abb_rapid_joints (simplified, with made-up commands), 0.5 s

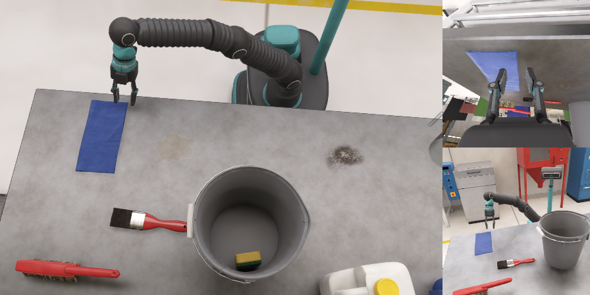R joints 71 31 33 18 99 -58, 336 -578 936, 38 -16 -91, 15 98 -12, 38. Torso joints 142. Camera 948 -296 2090, -36 1 -93, 2 100 0
MoveAbsJ [70.9,30.6,32.6,18.0,99.3,-58.2], v10, fine, tool0;
g_MoveTo 37.5;
Set_torso [142.5];

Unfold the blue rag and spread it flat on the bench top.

MoveAbsJ [74.8,35.0,30.1,29.2,100.7,-58.4], v100, fine, tool0;
